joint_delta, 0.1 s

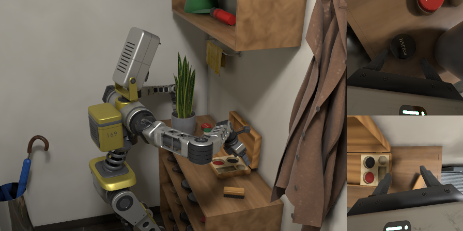R joints 118 79 -123 123 -112 61 49, 449 -334 161, 50 0 -86, 0 -100 0, 77. L joints 65 48 -66 45 95 -70 -62, 574 412 30, 23 -30 -93, -79 -61 0, 88. Torso joints 402. Base. Camera -513 -1515 1054, 42 81 -41, 88 -47 -1

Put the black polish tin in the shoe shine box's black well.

L513472499464489505513500 B500500500
